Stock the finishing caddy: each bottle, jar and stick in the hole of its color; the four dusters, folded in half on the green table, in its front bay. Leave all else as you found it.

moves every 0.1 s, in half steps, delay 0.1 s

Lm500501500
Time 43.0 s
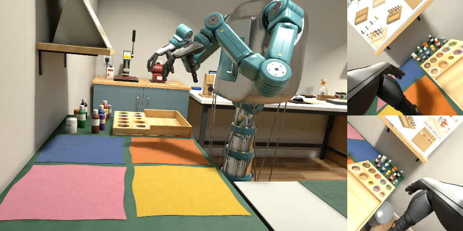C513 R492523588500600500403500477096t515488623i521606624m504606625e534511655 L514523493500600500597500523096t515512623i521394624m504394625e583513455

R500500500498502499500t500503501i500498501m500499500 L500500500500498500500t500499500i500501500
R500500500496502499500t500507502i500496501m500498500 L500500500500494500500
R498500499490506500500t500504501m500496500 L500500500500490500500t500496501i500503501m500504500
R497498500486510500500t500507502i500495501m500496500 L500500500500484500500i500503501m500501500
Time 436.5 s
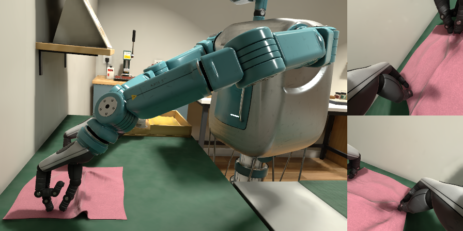C513 R446581418506591460401501488000t515541626i516556627m507544574e493523508 L454581371501598483599501511000t516462624i515437626m506456575e542501376

Rt501517493i503479493m500500497 Lt500496500
Rt502523490i505474489 Lt500496500
Rm500500497 Lt500496500
R502504497500500500500m500500497 Lt500496500
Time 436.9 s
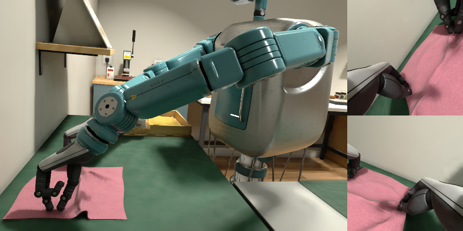C513 R446581418506591460401501488000t516541625i517555627m507544571e493523508 L454581371501598482599501511000t516457624i515437626m506456575e542501376

Rm500500497 Lt499497500
Rm500500497 Lt500499500i501506499
Rm500500497 Lt500493497i502514496m500500498
Rm500500497 Lt502486494i504521493m500500497
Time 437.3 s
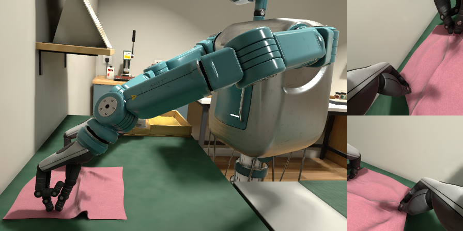C513 R446581418506591460401501488000t515541625i516555627m507544567e493523508 L454581371501598483599501511000t515454624i515438626m506456575e542501376

Rm500500497 Lt502484492i504522491m500500497
Lm500500497
Rm500501498 Lm500500497
R503504500 L503506500t501490495i503516494m500500497
R503498500 L503500500t501487494i503519493m500500497
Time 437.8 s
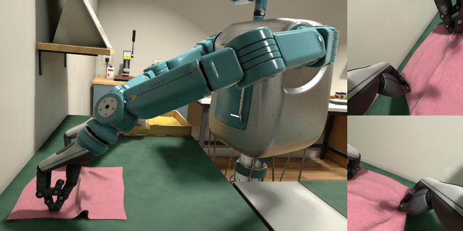C513 R446581418506591460401501488000t515541625i516555627m507544563e493523508 L454581371501598482599501511000t516451623i516442625m506456570e542501376

R503492500 L503492500t501488495i503518493
R504486498 L501482498501500498500t501494497i502513495m500500501
R504482498t502519493i504479492 L500478500502500497500t500506500i501504499m500501504
R503482500t501513496i503485495 L502484501t500511501i500499500m500501505
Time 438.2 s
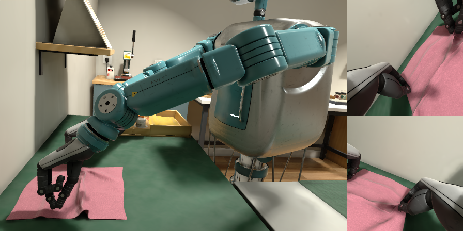C513 R447579418506591460401501488000t515541625i516555627m507545563e492523509 L454579370502599483599500511000t515454623i516444625m506456569e542500375

R503484500501500498500t501512496i503486495 L504490501t500510501i500497500m500501504
R503488500503500500500 L504494501t499508501i499495500m500500502
R504490498 L504496501t500505500m500500502
R504494498503500500500 L504498501t500505500i499496500
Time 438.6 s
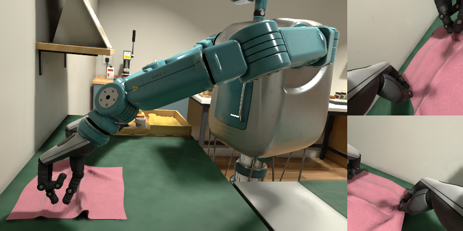C513 R447576418506592461401502488000t516541625i518555627m507545563e491522509 L455577371503599483599499511001t515465624i516441625m506457573e543498374

R503494500503500500500 L504498501t500504500i499496500
R503494500504500501500 L504498501t500504500i500496500
R502496501 L506498502t500504500i500496500
R504496501503500500500 L506498502
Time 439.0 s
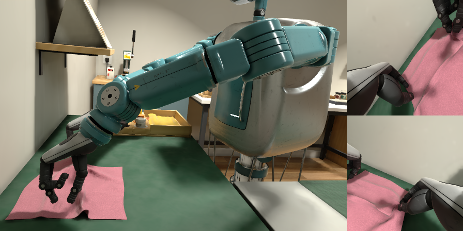C513 R448575418506593463401502488000t516541625i518555627m507545563e491521508 L456576371503599483599499511008t515470624i515437625m506457575e544497373

R503496502503500500500 L504498501t500504500i499496500
R502494501504500501500 L504498501
R503494500 L506498502t500504500i500496500
R504494498 L506498502t500503500
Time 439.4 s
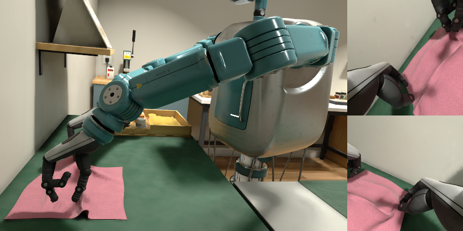C513 R449574418506594465401502489000t516541625i518555627m507545563e491520508 L457576371503599483599499511014t515474624i515433625m506457575e545497372

R503494500502500501500 L504498501t500504500i500496500
R502494501504500501500 L504498501
R503494500 L504498501t501504500i500496500
R503494500503500500500 L506498502t500504500
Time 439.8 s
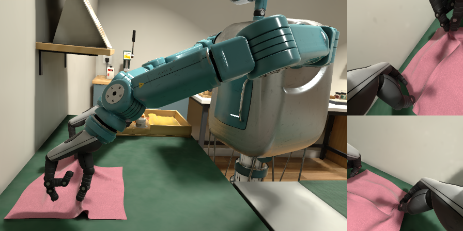C513 R449573418505594467401502489000t516541625i518555627m507545563e491519508 L458576371503599484599499511020t515478624i515428625m506457575e546496371

R504494501503500500500 L504498501t500504500i500496500
R504496501 L504498501t500503500
R503498500503500500500 L504498501
hold
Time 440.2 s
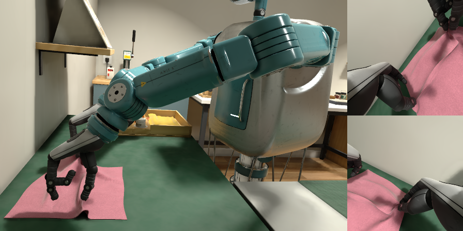C513 R450572418505595469401502489000t516541625i518555627m507545563e490519507 L460575372503599483599499511026t515482624i515424625m506457575e547496370

hold
R497504500
R495510504
R493516503
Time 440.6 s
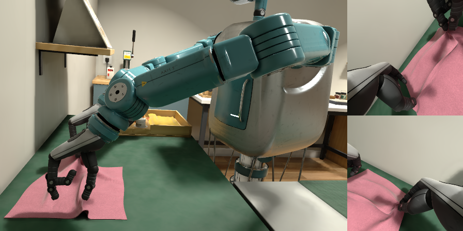C513 R449572418506595470401502489000t516541625i518555627m507545563e491518507 L460575372503599483599499511026t515482624i515424625m506457575e547495370

R492518504
R492518504
R492516504
R493514503
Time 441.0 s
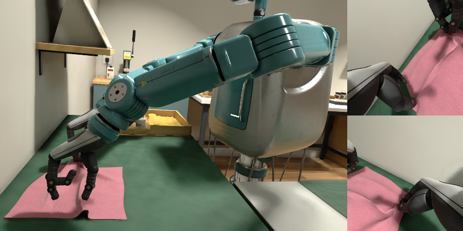C513 R448576419506595470401502489000t516541625i518555627m507545563e491520507 L460575372503599483599499511026t515482624i515424625m506457575e547495370

R494512501
R497508500
hold
R499500502
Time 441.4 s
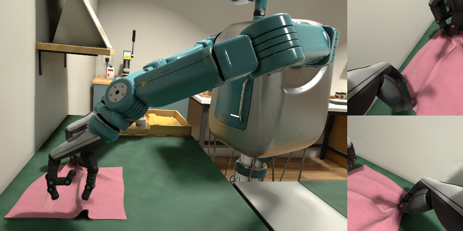C513 R447578419506595470401502489000t516541625i518555627m507545563e492521506 L460575372503599483599499511026t515482624i515424625m506457575e547495370

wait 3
Rt500510497i500487496
Rt500503498i500493498m500499505
R500498500t500496499i499501499m500501507
Rt500495499i499508500m500499510
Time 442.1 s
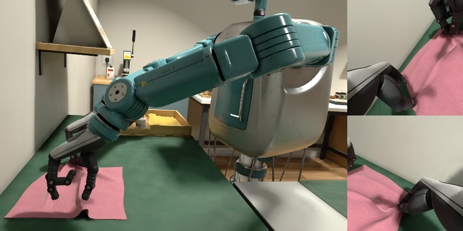C513 R447578420506595470401502489000t515540625i516554626m507544564e492521506 L460575372503599483599499511026t515482624i515424625m506457575e547495370

Rt500496499i498510500
Ri498510500
Rt500499500i500503499
Ri500499499
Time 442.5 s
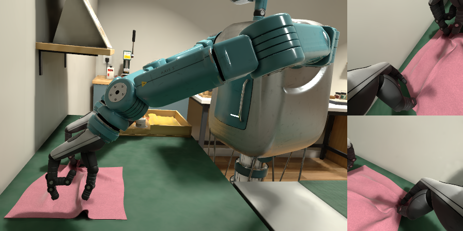C513 R447578420506595470401502489002t515535624i515561626m507543574e492520506 L460575372503599483599499511026t515482624i515424625m506457575e547495370

Rt500497500i500500499
hold
hold
hold
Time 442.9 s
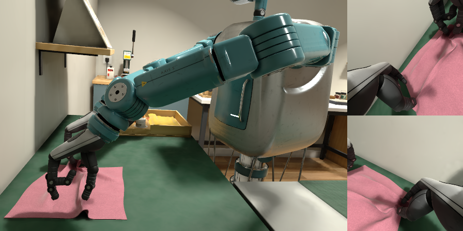C513 R447578420506595470401502489005t515532624i515561625m507543574e492520506 L460575372503599483599499511026t515482624i515424625m506457575e547495370

Rt500497500i500503500
R500498500
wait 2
Rt500498500i499503500
hold
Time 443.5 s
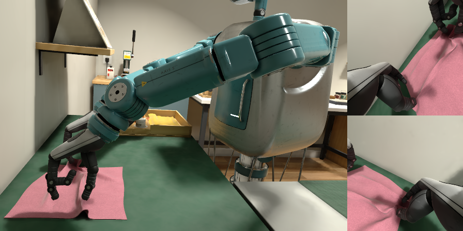C513 R447577420506595470401502489010t515529624i515564625m507543574e492520506 L460575372503599483599499511026t515482624i515424625m506457575e547495370

R500498500i500502500
hold
Rt500495500i500505500
R503498500
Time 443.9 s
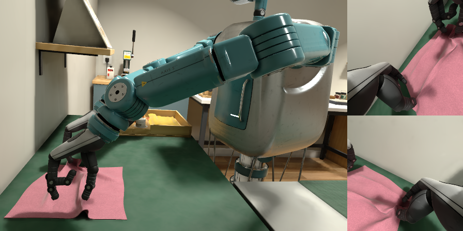C513 R447577420506595470401502489013t515527624i515566625m507543574e492520506 L460575372503599483599499511026t515482624i515424625m506457575e547495370

R504494498t501495500i500505500
R504492498t501497500i500503500
R504492498t500496500i500504500
R504494498t500497500
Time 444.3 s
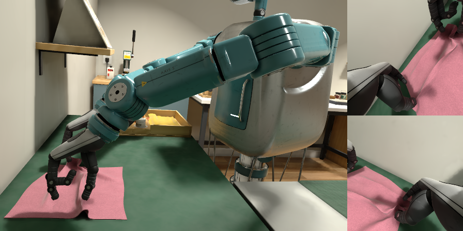C513 R448576419506595470401502489021t515522624i515572625m507543574e492520507 L460575372503599483599499511026t515482624i515424625m506457575e547495370

R504494498t500496500i500503500
R504494498
R503494500
hold
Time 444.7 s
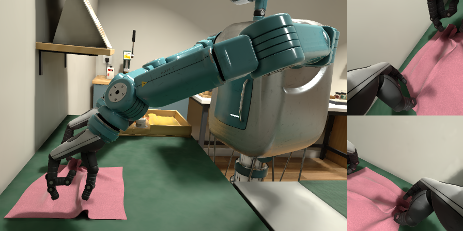C513 R448575419506595470401502489027t515518624i515576625m507543574e491520507 L460575372503599483599499511026t515482624i515424625m506457575e547495370

hold
hold
R508500499501500498500t500501500e497494500 L507500500i500501500
R518502498t500502500i500498500 L516502502502498501500t500498500i500502500
R527502500503498500500t500504500i500497500 L525502503503498500500t500497500m500500499
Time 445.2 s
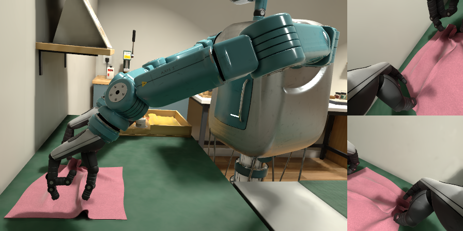C513 R449574419506595470401503489027t515518624i515576625m507543574e491519507 L460575372503599484599499511026t515482624i515424625m506457575e547495370

R534504500504498501500t500502500i500499500 L530502502503498500500t501492499i501506499m500500497
R536502498504498501500t500503500i500498500 L533502502504498501500t500501500i500499500m500499500e527492480
R537502497504498501500t501507499i501493499m500500498 L536502501504498501500t500496500i500504500m500500499e527490480
R537502497506498502500t500499500i500499500m499500500 L535502503506498499500t499501501i499500501m500500502
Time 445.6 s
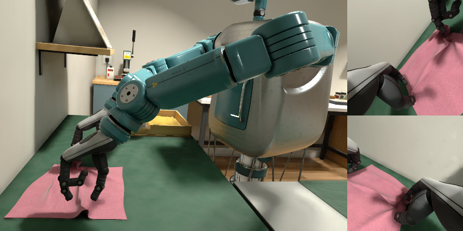C513 R456575419506596472401503488023t515521624i515574625m507543574e491520507 L466575372503599486599499513020t516477624i516428624m506457573e552494366

R537502499504498501500t500505499i500495499m500500499 L535502503506498499500t500499500i500501500m500500501
R534504500504498501500t499500501i499500501m500500501 L530504502t501492499i501508499m500500499
R529508501t500503500i500497500 L528506502503498500500t500499500i500501500m499500500
R520512499t501509498i501491498m500500498 L520510502t500494499i500506499m500500499
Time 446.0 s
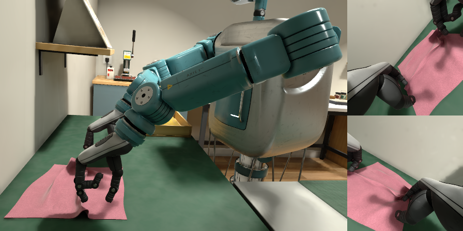C513 R463575419505597476401502486016t515525624i515569625m506543573e492521507 L473576373503599489599499514017t515476624i516430625m506456574e558494362

R513516499500498500500t500499500i500501500m500500501 L513516502t499502501i499498501m500500501
R507518500i499503501 L507518500
R506518502t499495501 L506518502
R506516502 L504516501
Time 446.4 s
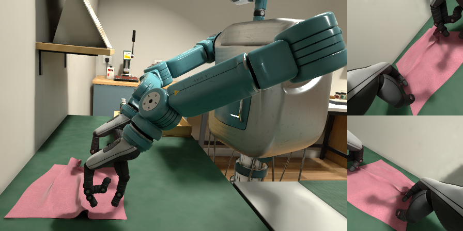C513 R467578419505597476401502485014t515526624i515568625m507543574e493523507 L477579373503599490599498514015t515475624i515431625m506457574e560495361

R504514501 L504514501
hold
R500504500
Re497492498
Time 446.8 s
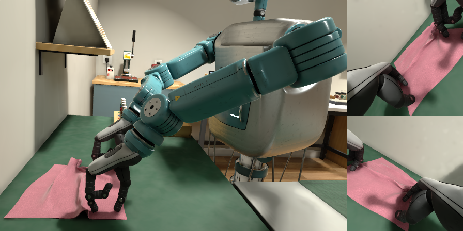C513 R468581419505597476401502485017t515524624i515569626m507543574e494525507 L477581373503599490599498514017t515476625i515430626m506457574e560497361

R500500500
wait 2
R500502500
L501504498
Li500501499
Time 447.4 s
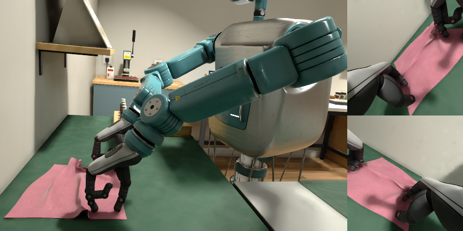C513 R468581419505597476401502485017t515524624i515569626m507543574e493524507 L477581373503599490599499514017t515475625i515430626m506457574e560497361

R500504500
hold
R503504500 L503502500
R513504502 L510504503t500501500
R524504505i501500499 L519504504
R530504506i501498499 L525502506i501502500
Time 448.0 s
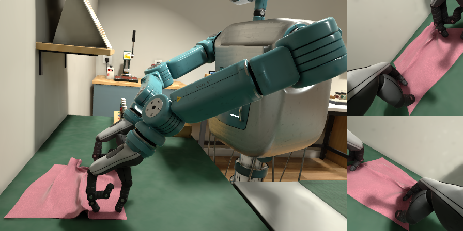C513 R469581419505597476401501485018t515524624i515572626m507543575e494524507 L479581374503599490599499514017t515475625i515429625m506457574e561497361

R531504508 L527504504
R531502508i500496500 L527504504
R531502508t500503500i500497500m500500499 L525504506
R531504508t501508499i501493499m500500497 L527504507i500504500
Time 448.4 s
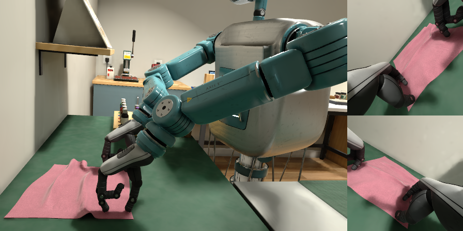C513 R475581421505597476401501485018t515524624i515571625m507543574e494526509 L484581375503599490599499514017t515475624i515429625m506457574e565497358

R530504506t501511498i501489498 L527504507
R531504508t501508498i501491498m500500497 L527504504t501501500i500504500
R531502508t500503499i500496499m500500497 L527504504i500505500
R530500506t499499500m500500497 L528506505
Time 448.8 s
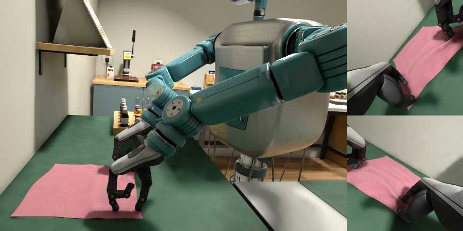C513 R481582422505597476401502485004t516534622i516563624m507543571e494528510 L489581376503599490599499514018t515476625i515429626m506457574e569497357

R528502505t499497501i499502501m500500497 L528506505
R528502505t499490502i499507502m500500502 L528504505501500498500
R530504506i499506502 L528504505i501506499
R531506508i499503500m500500506 L528506505
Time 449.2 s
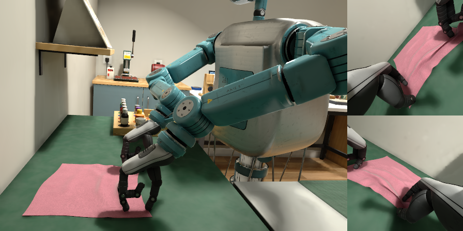C513 R487581423505597476401501486014t515529624i515572626m507543570e495530511 L494581377502599490599499514018t516476625i515430626m506457574e573498355

R533506509i499498499 L525506506t499500500
R533506509i499494499 L527504507i501505499
R533506509i500491499 L528504505i501505498
R533504509i500490499 L528504505
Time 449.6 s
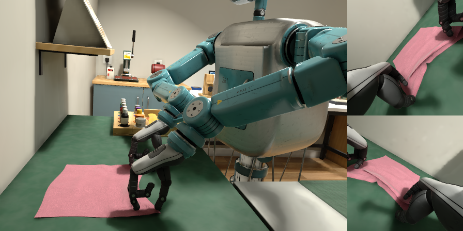C513 R493581425504597476401501485021t515524624i514577626m507543574e496531511 L499581378502599490599499514017t515476624i515431626m506457574e578498354

R533504509i501489499 L527504504
R531504508i501491499 L524504505i500501500
R530504506i501492499 L525504506
R530504506 L528504505t501501500i500500501
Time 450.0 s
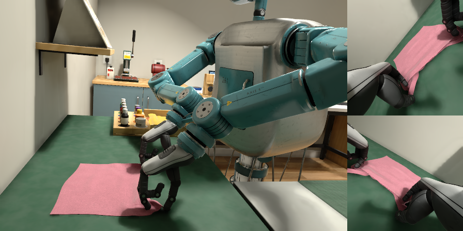C513 R499581427505597476401501485017t515524624i515569626m507543574e498533511 L504582379502599490599499514016t515476624i516432625m506457574e582498353

R530502506 L527504504i500501500
R519502504 L518504503
hold
Ri500499499
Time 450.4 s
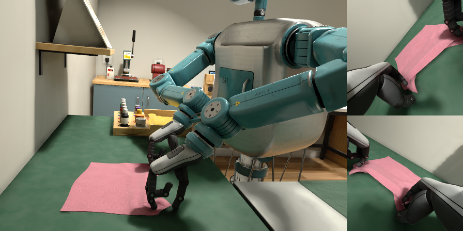C513 R504582428505597476401502485016t515524624i515566625m507543574e499535511 L508581380502599490599499514018t515476624i515430625m506457574e585499353

Li500504499
hold
R500494500i500501500 L503496500
R500484500 L500486500i500503500
R496476499i500502501 L496476499
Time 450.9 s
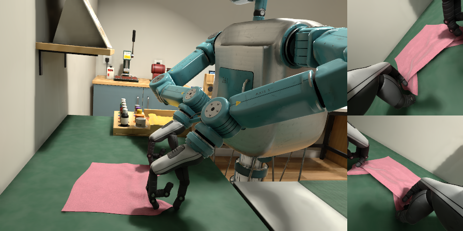C513 R504581428505597476401502485015t515524624i515566624m507543575e499535511 L508581380503599490599498514016t515476624i515432625m506457574e586498353

R491474499500502500500t500499500i500503501 L490474500500502500500t500501500i500498501
R478482497503506500500 L475482497500504500500i500497500
R465490497503508500500t500498500i499503500 L461492497503508500500t500501500i500496500
R455496498503508500500e490484497 L451496497503510500500t500501500
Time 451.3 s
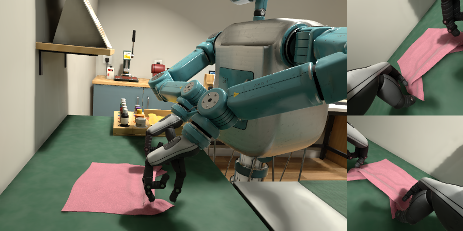C513 R501576427505597477401502488018t515523624i515569625m507543575e498533510 L505577379503599490599498512018t515477624i515431625m506457574e585496352

R451496497502510501500t501498500i500503500e488482496 L448496497502510501500t500502500i500497500
R451498497503510502500t500499500 L448498497502510501500
R451498497504510501500t500498500 L449500496503510500500t500502500
R455498498503510500500i500501500 L453500496502508501500e460490511
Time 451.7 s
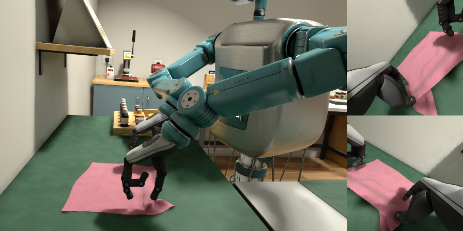C513 R490576427503598479400502495021t515522624i515572625m507543575e496530510 L494576379502600492600498505021t515478624i515428625m506457574e577496354

R462502498502508501500 L458502497502508501500
R475510497 L471506499
R487514498500502500500 L484514498502502501500
R493518500 L491520499
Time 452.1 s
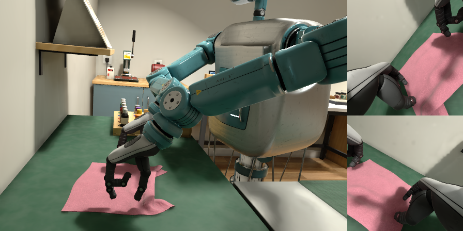C513 R483577426502598480400502500023t515521624i515573625m507543575e496529509 L486577378502600493600498500022t515479624i515427625m506457574e569494356

R494520501 L493520500
R494518501 L494518501
R497514500 L497516500
R498508499
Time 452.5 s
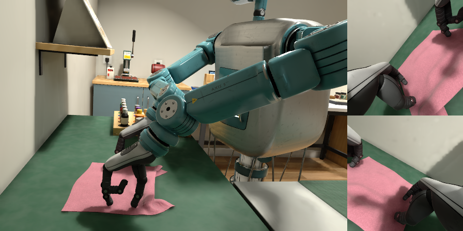C513 R482581426502598480400502500023t515521624i515573625m507543575e497530509 L485581378501600493600499500022t515479624i515427625m506457574e567497357

hold
Li500499500
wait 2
R500502500 L500504500i499499501
hold
R500504500
L500506497i500498500
hold
Li500497500
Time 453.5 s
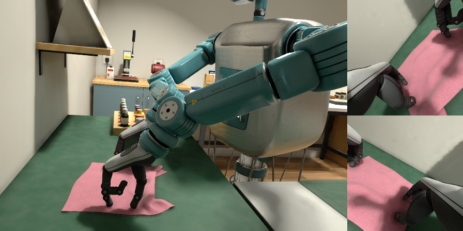C513 R482581426502598480400502500023t515521624i515573625m507543575e497531509 L484581378501600494600499500022t515479624i515428625m506457574e567498358

hold
L501504498
Li500496501
hold
Li499496501
hold
Li499496500
hold
Rt500503500i500498500 Lt500497500i500502500
R503504500t500505500i500495500 L503506500t500495500i500504500
R506502499t500505500 L506506499i500505500
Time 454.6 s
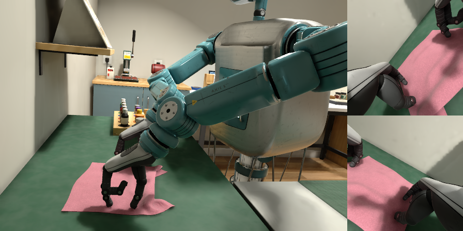C513 R482581426502598480400502500021t515522624i515573625m507543575e497531509 L484581378501600494600499500020t515478624i515428625m506457574e567498357

R510504500t500505500i500495500 L508506499t500496500i500506500
R510504500t500504500i500494500 L511506498t500496500
R510504500t500504500i500498500 L511506498t500496500i501502499
R510504500t500504500 L511506498t500496500
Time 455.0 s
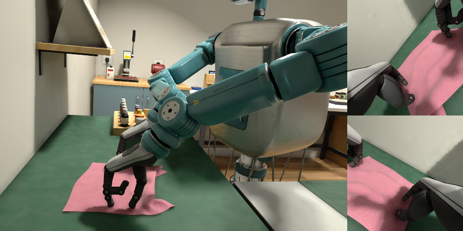C513 R483581426501598480400501500014t515528624i515571626m507543575e497531509 L485581378500600493600500500015t515473624i515428626m506457574e568498357

R510504500t500504500 L511506498t500496500
R510504500t500504500 L511506498i500501500
R510504500t500504500 L511506498t500497500i500501500
R510504500t500504500 L511506498t499497500i500501500
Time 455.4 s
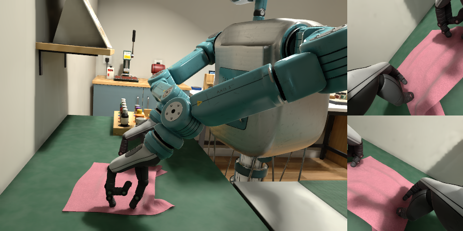C513 R485581426501598480400501500010t515533624i515573626m507543575e498531508 L487581378500600494600500500012t516468624i515425626m506457574e570498357

R510504500t500504500 L511506498t499497500i500502500
R510504500 L511506498t499497500i500502500
R510504500t499504500 L511506498t500497500i500502499
R510504500 L511506498t500497500i500502499
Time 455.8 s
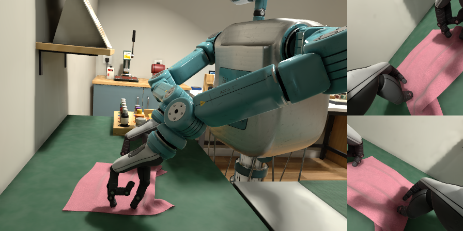C513 R486581426501598480400501500006t516537624i515573626m507543575e498532508 L488581378500600493600500500010t515464624i514421626m506457574e571498356

Rt500504500 Lt500497500i500501499
Rt500504500 L506506499t500498500
Rt500504500 Lt500498500i501500500
Rt500505500
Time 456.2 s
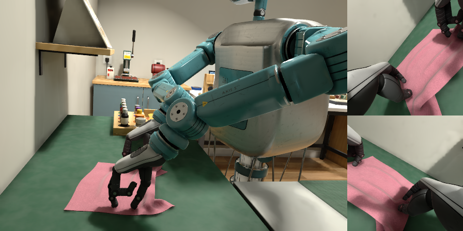C513 R487581426501598480400501500002t515541625i515573626m507543575e498532508 L489582378501600493600499500007t515460624i514420625m506457574e572498356

Lt500498500
R501506498t500503500
Rt500502499i500493499 Lt500498500
Rt501508496i502486497m500500498 Lt500498500i501501500
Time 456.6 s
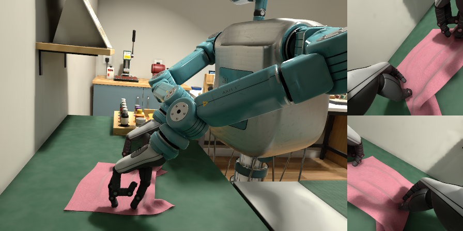C513 R487581426501598480400501500000t515545625i515573626m507543575e498532508 L490582378501600493600499500006t515459624i515419625m506457574e572498356

Rt502514493i503479494m500500497 Lt500497500
R503504500t502514493i503480494m500500497 Lt500496500
Rm500500497 Lt500495500
Rm500500497 Lt500496500
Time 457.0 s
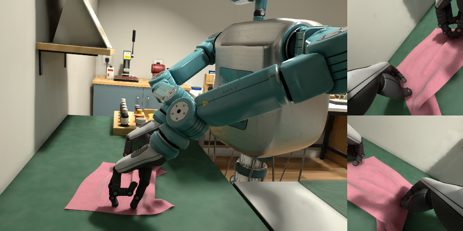C513 R487582426502598480400502500000t516551622i516565625m507543571e498532508 L490581378501600493600499500005t515458625i515419625m506457574e572498356

Rm500500497 Lt500493497i500508500m500500499
Rm500500497 L498502499t502486493i501516498m500500497
Rm500500497 Lt502478491i501522496
Rm500500497 L500504500m500500497
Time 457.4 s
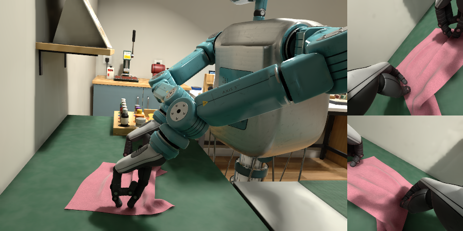C513 R487582426502598480400502500000t516551622i516565625m507543568e498532508 L490582378501600493600499500000t516448621i516430624m506457572e572498356

Rm500500497 Lt501490497m500500497
Lt499512504i500496502m500500503
Rm500501498 Lt499509504i500499502
Li500500501
